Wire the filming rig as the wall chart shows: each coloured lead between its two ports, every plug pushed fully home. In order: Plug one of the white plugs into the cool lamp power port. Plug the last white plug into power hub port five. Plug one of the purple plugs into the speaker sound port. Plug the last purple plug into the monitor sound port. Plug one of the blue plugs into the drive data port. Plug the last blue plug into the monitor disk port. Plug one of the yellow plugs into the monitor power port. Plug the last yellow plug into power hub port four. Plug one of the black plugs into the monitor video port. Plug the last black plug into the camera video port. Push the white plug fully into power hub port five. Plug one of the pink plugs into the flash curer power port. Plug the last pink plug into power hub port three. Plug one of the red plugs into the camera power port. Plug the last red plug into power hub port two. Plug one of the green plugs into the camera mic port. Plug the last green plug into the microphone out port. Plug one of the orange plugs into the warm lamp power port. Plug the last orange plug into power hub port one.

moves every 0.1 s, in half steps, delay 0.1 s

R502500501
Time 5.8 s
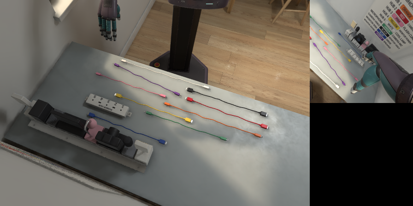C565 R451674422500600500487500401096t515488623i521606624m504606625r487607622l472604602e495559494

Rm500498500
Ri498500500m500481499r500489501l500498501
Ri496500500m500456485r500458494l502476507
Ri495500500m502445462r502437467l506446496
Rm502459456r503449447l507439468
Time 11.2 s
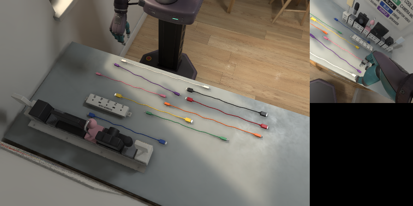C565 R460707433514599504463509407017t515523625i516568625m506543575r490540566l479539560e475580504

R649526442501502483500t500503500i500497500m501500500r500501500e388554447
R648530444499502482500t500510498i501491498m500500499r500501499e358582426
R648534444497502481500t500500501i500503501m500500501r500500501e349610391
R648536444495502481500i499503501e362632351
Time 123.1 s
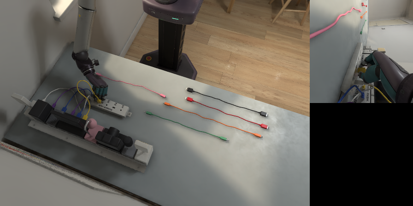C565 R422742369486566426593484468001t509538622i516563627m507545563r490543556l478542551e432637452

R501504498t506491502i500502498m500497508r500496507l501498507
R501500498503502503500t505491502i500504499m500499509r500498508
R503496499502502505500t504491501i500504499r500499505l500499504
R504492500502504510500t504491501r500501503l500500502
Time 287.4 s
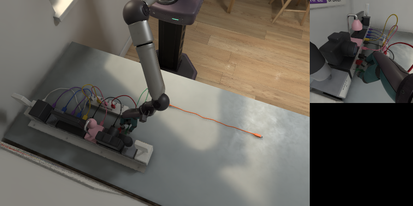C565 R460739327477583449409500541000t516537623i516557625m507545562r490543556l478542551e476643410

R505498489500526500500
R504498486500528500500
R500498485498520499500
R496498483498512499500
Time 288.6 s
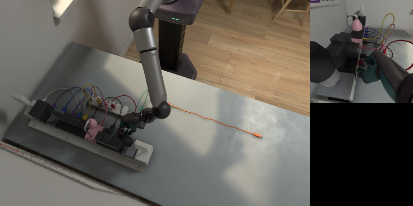C565 R459739323471583453415500552000t512539622i516559625m507545563r490543556l478542551e481650407

R498498495500496500500t505511496i502486495
Rt500499500i500499500
R497498497500494500500t500498500i500502500
R496498500500492500500t501497500i500502500
R497498507501490498500
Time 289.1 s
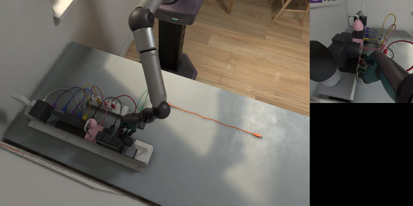C565 R459739322472583452414500550001t511538622i515562626m507545563r490543556l478542551e481650407

R496494509501490498500t500499500
R496486509503488499500
R498476510503484499500i500499500
R500458515503484499500
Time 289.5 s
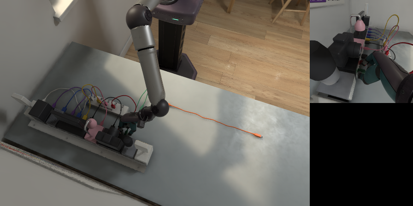C565 R459738323475584451411500545003t512536622i516563625m507545563r490543556l478542551e478647408

R505438524503486499500t501499501m500500502r500499501l500499501
R517416540t502497502r500499502l500500503
R530402561t502496502i499500500m500499507r500500505l500499504
R546396581500502500500t502497501i500501500m500499504r500499504l501498506
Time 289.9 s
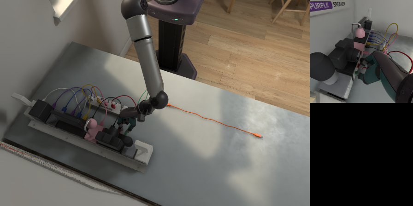C565 R460730326479585451407500538004t513535623i516562626m507545564r490542557l478541552e475636412

R554406593500504500500m500499507r500499507
R558450597500506500500t501499500m500500505l500500502
R557502599500506500500m500500505r500499504l500500502
R555558595500508500500r500500502
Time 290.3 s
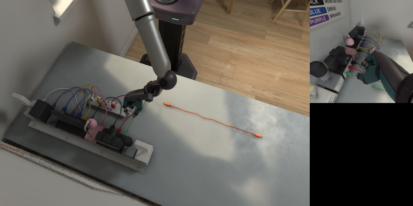C565 R468714340479584450408500539006t515532624i516563626m507543571r490541564l478540558e474619420

R551594588l501499502
R543608573500506500500t500499500e511554465
R533604556e509562465
R518580534
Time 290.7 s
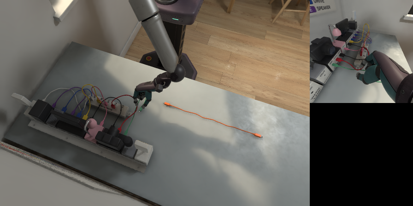C565 R477727355477584451409500542007t515531624i516563626m507543574r490541566l479539559e477622417

R507556518
R503530508
hold
hold
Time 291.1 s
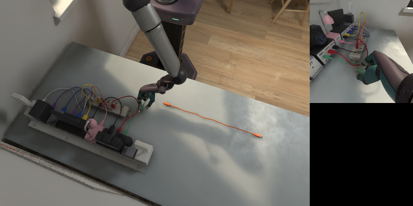C565 R479738359476584451410499543008t515531624i516563626m507543574r490541566l479539560e478629413

hold
hold
R494506504498502499500t500497500i499503500
R491516507496502500500
R482530512492504503500
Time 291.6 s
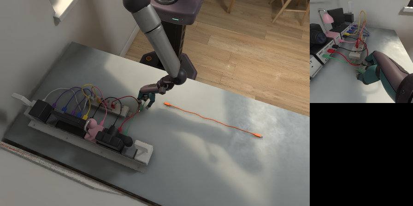C565 R479739359476584451410500543008t515530624i515564626m507543574r490541566l479539560e478630413

R478540515491504505500i500501500
R481540514492504503500
R487536510495504502500
R493526506
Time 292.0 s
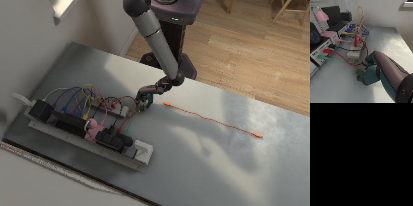C565 R476745361474581448411500545012t515528624i515565625m507544574r490541566l479539560e478634412

R498518506
R498508504
hold
hold
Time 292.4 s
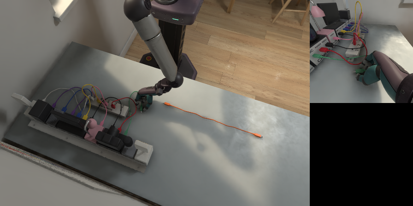C565 R475749361473581448411500546012t515528624i515566626m507544574r490541566l479539560e478637411

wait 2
R499494502
R499484502500498500500
R502472501500490500500
R506462502503478499500
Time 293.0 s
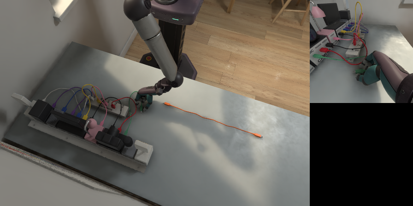C565 R475748361473581448411500546012t515528624i515566626m507544574r490541566l479539560e478636411

R511458500505460498500
R513460501505446498500
R513466501505446498500
R512476503505456498500
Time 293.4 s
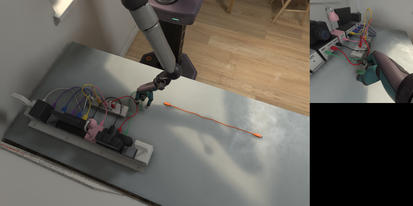C565 R478741361486582445403500524012t515528624i515566626m507544574r490541566l479539560e476628414

R507486503503474499500
R504492502
R501496503500496500500
hold
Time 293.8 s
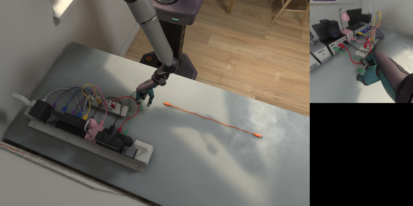C565 R479739361495583445400500508012t515528624i515566626m507544574r490541566l479539560e475623418

R499498502
hold
R496502500
R492510503500498500500
R483522504500494500500
R477534503500490500500
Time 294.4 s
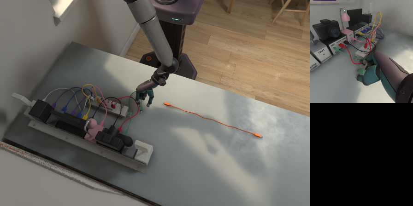C565 R479739361496584445400500508012t515528624i515566626m507544574r490541566l479539560e475623418

R477540503501490498500
R481540505501492498500
R489532504
R494522504e492522494
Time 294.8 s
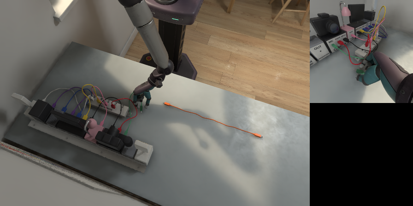C565 R476746361499584445400500503012t515528624i515566626m507544574r490541566l479539560e472627417

R499512502e495516496
R499504502e496510498
Re498504499
hold
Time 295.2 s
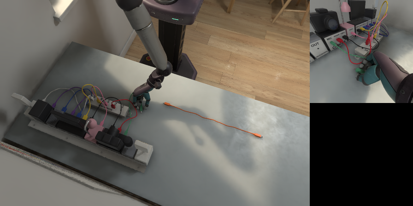C565 R475749361499584445400500502012t515528624i515566626m507544574r490541566l479539560e471630416

hold
hold
R499500502
Rt500500501
R499502502
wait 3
Rt499506500i500495500
hold
Rt499507499i500494500
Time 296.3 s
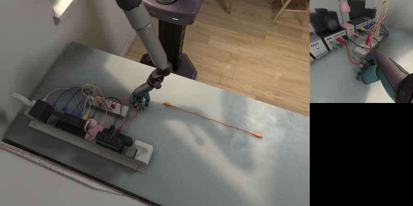C565 R475749361500584445400501502010t516529625i515565626m507544574r490541566l479539560e471630416

Rt499508499i501494500
Ri501494500
Rt499501500i501497500
Rt500512496i502487496m500500499r500500499l500500499
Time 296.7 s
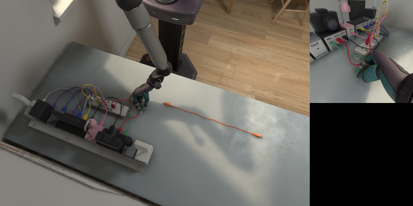C565 R475749361499584445400501502001t516535625i516559626m507543574r490541566l479539560e471630416

Rt501523491i504477490m500500497r500500497l500500497
Rt502531486i505470485l501500497
Rt502530487m500500497r500500497
Rm500500497r500500497l501501498
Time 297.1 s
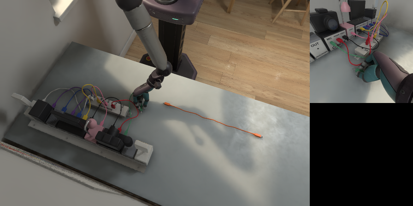C565 R475749361499584445400500502000t516536625i516557626m507544571r490541564l479539557e471630416

Rm500500497l501500498
Rm500500497r500500497l500500498
Rm500500497r500500497l500500498
hold
Rm500500497r500501497l500501498
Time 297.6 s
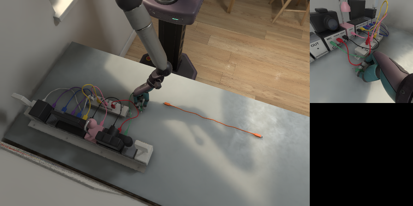C565 R475749361499584445400501502000t516537625i517557626m507544566r490540559l479540554e471630416

R499498502
R499490502
R500476500m500501498r499501499l500501499
R502450494499502502500t501522491i503478490
R504430486500506500500t501514495i502485494r500501499l500501499
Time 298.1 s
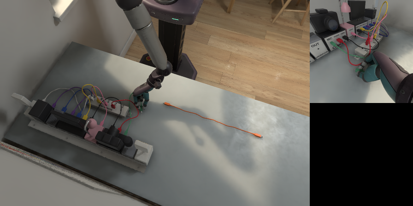C565 R475748361499584445400501502000t516537625i517557626m507544564r490541557l479541552e471629417

R511412465502516501500r500501499
R514406443502524501500
R517410420502532501500t502516495i502484494e529480497
R514422406502536501500t501515495i501485494
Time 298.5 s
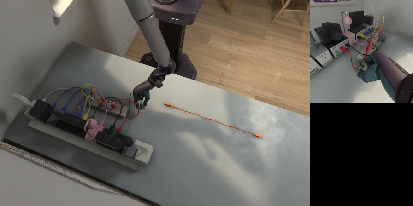C565 R476735356495584446400500509000t515536625i517557626m507545563r490542556l478542551e474620419

R504450395501536498500r500501500
R493478390501534498500t502518494i502482493
R487510405500524500500t502516494i503484494
R485534424500516500500t502519493i503481493
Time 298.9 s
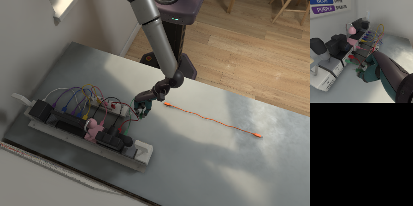C565 R477725339484585449404500530000t515536625i516557626m507545563r490543556l478542551e479624415

R485548448t502522492i504478491
R487552464t503524490i505475489
R487548475t503527488i505473487
R490542483t502519493i504480492
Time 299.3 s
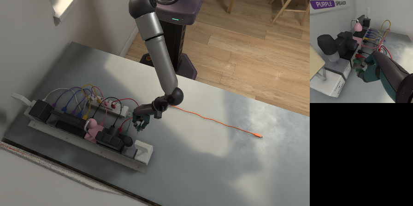C565 R475732327481585451407500537000t515536624i516557626m507545562r490543556l478542551e483636409

R494532489t502514496i503485495
R494522493i500485494
R497510497i497485494
R498504499
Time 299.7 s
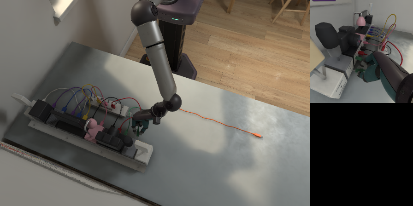C565 R473738325481585451407500536000t514536625i518557626m507545562r490543556l478542551e484642407

hold
Rt503516495i502486495
hold
hold
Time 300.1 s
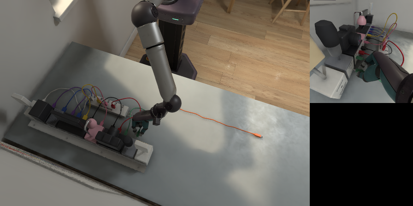C565 R473739324481585450407500536000t515535625i516557626m507545562r490543556l478542551e484643407

hold
hold
R498496504
hold
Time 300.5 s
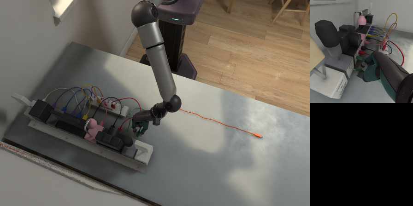C565 R473739324481585450407500536000t516536625i516557626m507545562r490543556l478542551e484643407

hold
hold
R498498499500502500500
R497498497497504501500
R496500494
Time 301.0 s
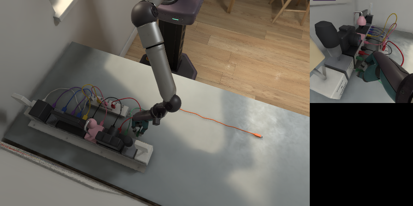C565 R473739324480585451407500537000t516536625i516557626m507545562r490543556l478542551e484643407

R496498494
R496498494500502500500
R496498494
hold
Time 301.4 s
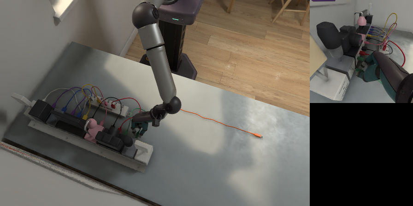C565 R472739323479584450408500538000t516536625i516557626m507545562r490543556l478542551e485644406

hold
hold
R501498498500508500500
R502498494500518500500t501516495
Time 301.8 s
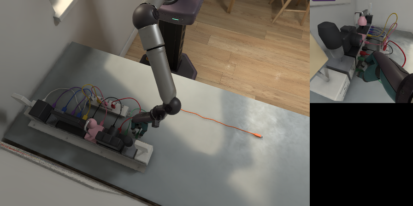C565 R472739322479584450408500539000t515536625i516557626m507545562r490543556l478542551e485645406

R505498489498526499500
R504498486497530501500t501518493i503483493
R502498486498524499500t503521492i504479492
R497498486500514500500t504523491i505476490
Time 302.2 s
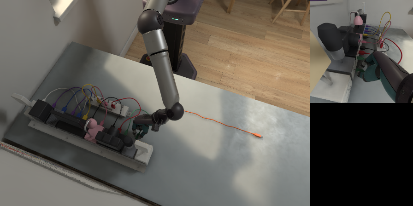C565 R473739321472584454414500552000t514537624i516558626m507545562r490543556l478542551e489651405

R496496485t504524490i504472487
R495498487t506525489i503469485
R493498486498494499500t508526488i506468484
R492498488498488499500t509526488i506469485
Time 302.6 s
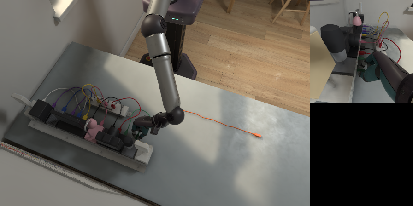C565 R472739319470584456417500555000t511539624i516559626m507545562r490543556l478542551e492655404

R493498491497486501500t510525489
hold
hold
R498498495
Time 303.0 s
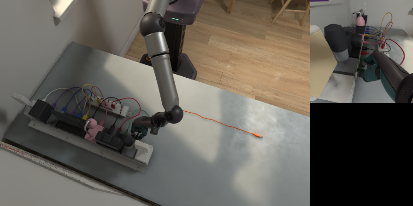C565 R472739318472584454414499550000t511539624i516559626m507545562r490543556l478542551e491654404

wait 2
Rt505513495i503483494
R497498497498496499500t501500500i500499500
R496498498501494498500t500498500i500502500
R496498500501492498500t501496500i500503499
R498498506500492500500t502493500i500505499m500500502r500499502l500499501
